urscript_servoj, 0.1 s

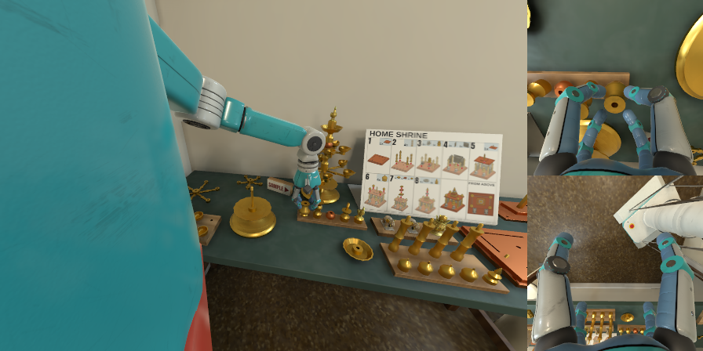R joints 64 47 -70 137 75 -94 6, 276 -151 251, 0 0 -100, -8 100 0, 126, tips 0 -73 123, 72 0 123, 0 72 123, -72 0 123. L joints 37 53 -52 71 69 -68 23, 480 422 63, 4 -4 -100, -100 -6 -4, 36, tips 0 25 123, 25 0 123, 0 -25 123, -25 0 123. Torso joints 559. Base. Head 60 28. Camera 122 79 421, 44 76 -47, 87 -50 0
servoj([1.1120, 0.8176, -1.2189, 2.3895, 1.3042, -1.6385, 0.0964]) # right
rq_move(0) # right
set_thumb([0.000, -0.073, 0.123]) # right
set_index([0.072, 0.000, 0.123]) # right
set_middle([0.000, 0.072, 0.123]) # right
set_ring([-0.072, 0.000, 0.123]) # right
servoj([0.6496, 0.9312, -0.9025, 1.2435, 1.2032, -1.1940, 0.4068]) # left
rq_move(182) # left
set_thumb([0.000, 0.025, 0.123]) # left
set_index([0.025, 0.000, 0.123]) # left
set_middle([0.000, -0.025, 0.123]) # left
set_ring([-0.025, 0.000, 0.123]) # left
set_torso([0.559])
set_base([0.000, 0.000, 0.0000])
set_head([1.0482, 0.4922])

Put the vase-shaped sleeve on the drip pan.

servoj([0.6478, 0.9198, -0.9049, 1.2267, 1.1977, -1.1831, 0.4009]) # left
rq_move(181) # left
set_index([0.026, 0.000, 0.123]) # left
set_base([0.000, 0.000, -0.0003])
